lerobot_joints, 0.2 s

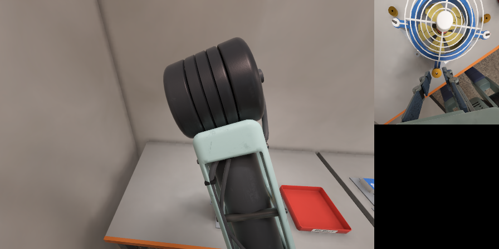R joints -50 29 -50 141 50 29 159, 330 22 925, 0 0 -100, -37 -93 0, 37. Torso joints 422. Base. Camera 7 144 1574, 81 9 -59, 11 -99 0
{"j1.pos": -50.0, "j2.pos": 29.2, "j3.pos": -50.3, "j4.pos": 140.9, "j5.pos": 50.3, "j6.pos": 29.2, "j7.pos": 158.9, "grip.pos": 27, "t1.pos": 421.8, "forward.pos": 0.0, "left.pos": 0.0, "turn_left.pos": 0.0}

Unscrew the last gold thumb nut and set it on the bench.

{"j1.pos": -48.2, "j2.pos": 30.1, "j3.pos": -48.3, "j4.pos": 140.9, "j5.pos": 52.2, "j6.pos": 28.2, "j7.pos": 157.2, "grip.pos": 15, "t1.pos": 421.9, "forward.pos": -0.2, "left.pos": 0.1, "turn_left.pos": 0.0}
